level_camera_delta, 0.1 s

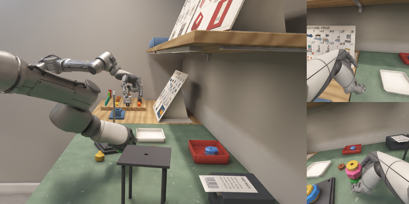R -88 293 802, 11 71 70, 99 0 -16, 26, tips 14 20 134, 16 77 135, 7 47 73, -11 44 65. L -91 198 1287, 26 84 -47, -88 0 -48, 40, tips 12 -12 134, 16 -89 135, 7 -47 80, -11 -43 71. Base. Camera 360, 1 18 98, 100 -3 0

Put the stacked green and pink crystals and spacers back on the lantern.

R495465508500498500485t501515498i502485497m500500498r500501498 L500500500500500500499t501500500i500500500m500500500r500500500 B500500500
